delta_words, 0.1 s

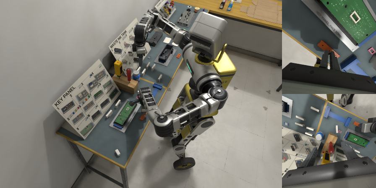R 6 828 935, -1 100 1, 16 1 -99, 76. L 41 1074 695, 0 100 0, -7 0 100, 8. Base. Camera 1960, 1 78 62, 100 -2 0

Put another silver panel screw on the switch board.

L left 11 up 30 near 3 tipaway 0 close 2 B500500500
